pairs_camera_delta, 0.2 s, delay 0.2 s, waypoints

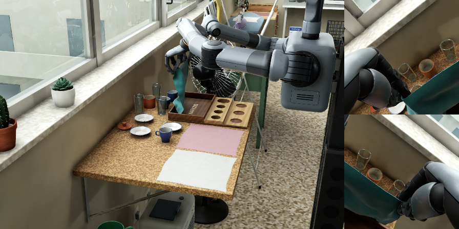R 76 -266 2088, -4 95 32, -97 -11 22, 0, tips 13 46 123, 24 49 125, 6 55 125, -13 48 121. L 14 -210 1950, 0 89 46, 94 15 -30, 0, tips 7 -48 120, 23 -38 120, 6 -58 128, -13 -47 121. Base. Camera 794, 0 -92 -39

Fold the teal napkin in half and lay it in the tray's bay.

R: position x=+25 y=+20 z=+1 rotation rx=-0.1 ry=+0.5 rz=-1.3 thumb thumb_x=+9 thumb_y=+32 thumb_z=-17 index index_x=-2 index_y=-19 index_z=-9 middle middle_x=+0 middle_y=-14 middle_z=-6 ring ring_x=+0 ring_y=+0 ring_z=+0 | L: position x=+28 y=+20 z=+1 rotation rx=-0.8 ry=+0.7 rz=-0.2 thumb thumb_x=+15 thumb_y=-27 thumb_z=-15 index index_x=-1 index_y=+9 index_z=-5 middle middle_x=+0 middle_y=+18 middle_z=-9 ring ring_x=+0 ring_y=-1 ring_z=+0 | base forward=+0 left=+0 turn_left=+0.0
